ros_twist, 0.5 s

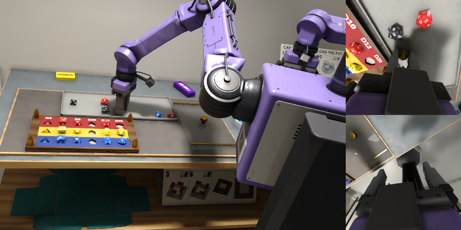R 357 19 1114, 0 0 -100, 0 -100 0, 94. L 381 546 887, 0 0 -100, 98 -20 0, 26. Base. Camera -661 319 1519, 86 3 -50, 15 -97 19

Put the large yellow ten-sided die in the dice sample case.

right_twist: {linear: {x: 0.000, y: 0.000, z: 0.000}, angular: {x: 0.00, y: 0.00, z: 0.00}}
right_gripper: {position: 0.094}
left_twist: {linear: {x: -0.022, y: 0.006, z: 0.093}, angular: {x: 0.00, y: 0.00, z: -0.38}}
left_gripper: {position: 0.021}
cmd_vel: {linear: {x: 0.000, y: 0.000}, angular: {z: 0.000}}
